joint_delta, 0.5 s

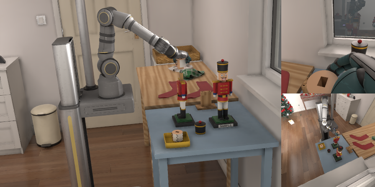R joints -14 -1 -41 125 70 54 -49, 448 2 357, 5 74 -67, 100 -8 -1, 45, tips 13 7 105, 18 65 105, 3 66 105. Torso joints 581. Base. Camera 139 -1852 822, 4 95 -32, 99 -7 -8

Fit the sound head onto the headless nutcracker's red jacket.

R503523499510530503464486t501523497i499485497m500491498 B500500500
